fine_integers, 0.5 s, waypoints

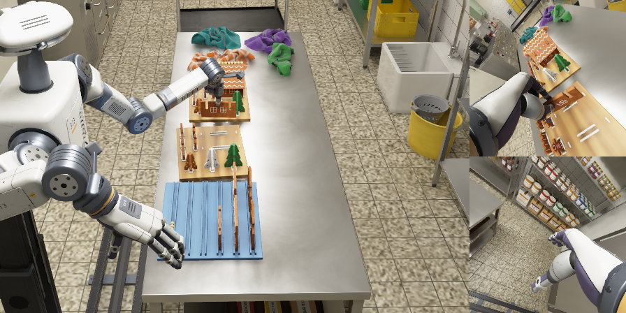R 365 -507 1430, 0 0 -100, 100 0 0, 96, tips 15 -12 123, 21 106 124, 4 106 125, -13 107 122, -28 104 102. L 480 692 1029, 1 1 -100, -4 -100 -1, 0, tips 15 -36 124, 16 -54 126, 6 -45 62, -10 -42 56, -22 -42 51. Base. Camera 511 -1255 2189, 1 81 -59, 100 -1 1
36523,-50687,142978,22212,22214,3,9600,1492,-1203,12306,2112,10565,12424,394,10633,12532,-1255,10669,12163,-2814,10436,10223,47952,69228,102870,-31277,585,-92,0,1540,-3605,12371,1645,-5416,12562,635,-4532,6234,-1044,-4240,5593,-2204,-4172,5139,0,0,0

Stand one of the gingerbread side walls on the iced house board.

36537,-50701,142967,22214,22216,-4,9600,1492,-1200,12307,2112,10562,12425,393,10631,12533,-1256,10666,12164,-2814,10434,10224,48011,71461,96304,-31082,-1917,-134,0,1668,-4550,12085,1790,-4371,12137,633,-4440,6267,-1065,-4265,5564,-2150,-4129,5171,-11,9,-12
